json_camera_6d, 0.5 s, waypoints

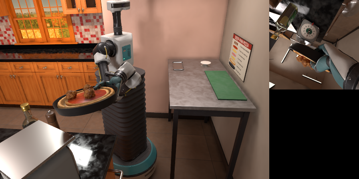R -164 7 794, -54 0 -84, -2 100 2, 29, tips 16 36 121, 21 79 125, 4 79 125, -12 78 121, -27 74 109. Base. Camera 740, -5 -89 -46
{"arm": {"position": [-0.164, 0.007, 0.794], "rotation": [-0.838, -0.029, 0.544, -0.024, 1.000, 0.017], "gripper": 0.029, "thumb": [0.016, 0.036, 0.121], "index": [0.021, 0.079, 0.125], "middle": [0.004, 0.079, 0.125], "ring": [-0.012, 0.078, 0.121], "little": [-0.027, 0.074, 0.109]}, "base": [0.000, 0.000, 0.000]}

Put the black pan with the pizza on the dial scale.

{"arm": {"position": [-0.166, 0.004, 0.793], "rotation": [-0.843, -0.012, 0.538, -0.022, 1.000, -0.011], "gripper": 0.014, "thumb": [0.017, 0.044, 0.119], "index": [0.021, 0.058, 0.121], "middle": [0.004, 0.065, 0.121], "ring": [-0.013, 0.073, 0.120], "little": [-0.027, 0.072, 0.109]}, "base": [0.009, -0.009, -0.033]}
